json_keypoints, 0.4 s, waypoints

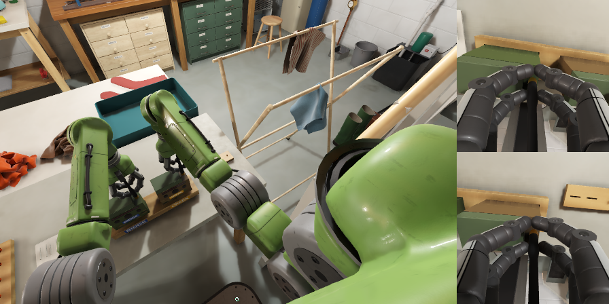R 554 -126 1009, 0 0 -100, 12 -99 0, 0, tips 19 -8 145, 18 6 144, -18 13 146, -18 -13 146. L 553 43 1008, 0 0 -100, 12 -99 0, 0, tips 18 8 145, 18 -6 144, -18 -13 146, -18 13 146. Base. Camera 98 -42 1622, 52 -34 -79, -54 -84 0
{"right": {"points": [553.8, -126.5, 1129.3, 552.6, -116.2, 1009.3, 555.0, -136.1, 1009.2], "thumb": [18.5, -8.3, 144.8], "index": [18.4, 5.9, 144.1], "middle": [-18.4, 13.4, 146.1], "ring": [-18.4, -12.6, 145.9]}, "left": {"points": [553.4, 43.7, 1128.3, 554.3, 33.4, 1008.4, 551.9, 53.2, 1008.3], "thumb": [18.5, 8.1, 144.7], "index": [18.4, -6.4, 144.0], "middle": [-18.4, -13.1, 146.0], "ring": [-18.4, 12.8, 146.1]}, "base": [0.0, 0.0, 0.000]}

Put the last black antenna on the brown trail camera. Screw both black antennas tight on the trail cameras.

{"right": {"points": [554.3, -129.8, 1129.5, 555.0, -119.4, 1009.6, 553.5, -139.4, 1009.5], "thumb": [18.5, -7.3, 144.6], "index": [18.4, 4.7, 143.6], "middle": [-18.4, 5.5, 143.1], "ring": [-18.4, -5.8, 143.6]}, "left": {"points": [554.0, 40.2, 1128.6, 552.8, 29.9, 1008.6, 554.3, 49.9, 1008.6], "thumb": [18.4, 8.1, 144.5], "index": [18.4, -6.0, 143.7], "middle": [-18.4, -5.6, 143.2], "ring": [-18.4, 6.0, 143.7]}}
